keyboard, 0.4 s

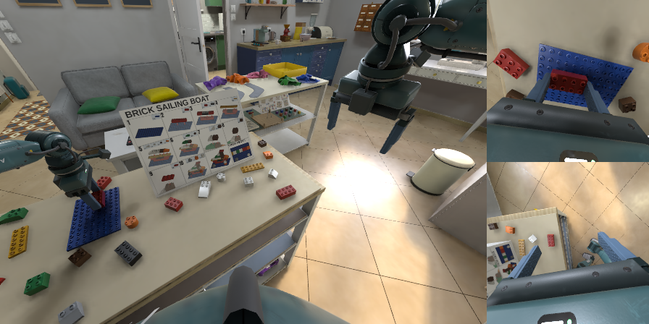R 252 204 337, 17 98 13, 60 0 -80, 110. L -471 450 355, 1 100 -1, 51 -1 -86, 62. Base. Head 0 40. Camera 504, 0 64 76, 100 0 0

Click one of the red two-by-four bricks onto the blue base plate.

L> f5 w1 i1 x10
